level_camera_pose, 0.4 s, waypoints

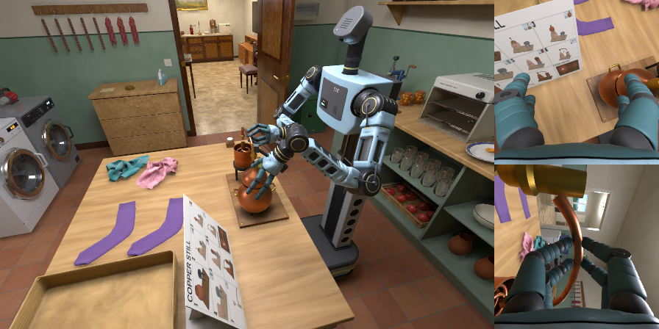R 3 491 946, -98 -5 -19, 7 -99 -10, 8, tips 18 -12 130, 19 12 130, -19 12 131, -19 -12 131. L 18 525 660, -59 80 8, 12 -1 99, 112, tips 19 74 127, 19 -73 127, -19 -73 127, -19 73 127. Base. Camera 867, -1 57 82, 100 2 0
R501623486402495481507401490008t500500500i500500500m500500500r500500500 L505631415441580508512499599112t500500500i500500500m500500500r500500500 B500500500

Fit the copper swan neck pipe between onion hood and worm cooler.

R502623483402493480509401490000t500521489i500469481m500468481r500530482 L505631415440580508512499599111
